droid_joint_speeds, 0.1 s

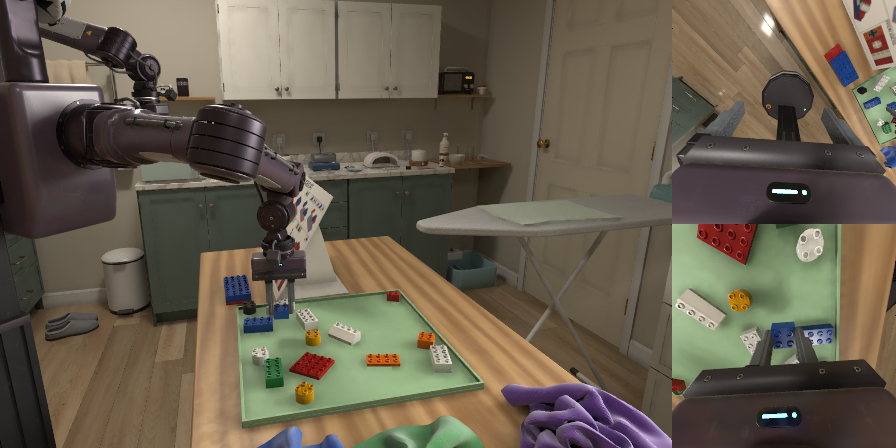R joints 83 103 -104 127 -72 -11 76, 271 -412 68, 0 0 -100, -58 81 0, 30. L joints 163 19 -128 119 -48 56 -173, 370 66 370, 0 0 -100, 0 -100 0, 110. Torso joints 739. Base. Camera -440 -956 497, 84 48 -27, 49 -87 -1

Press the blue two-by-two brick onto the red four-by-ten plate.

[-0.04, -0.82, 0.09, 0.03, -0.12, -0.07, 0.75, 0.80, 0.00, 0.00, 0.00, 0.00, 0.00, 0.00, 0.00, 0.00, 0.000, 0.000, 0.000, 0.00]
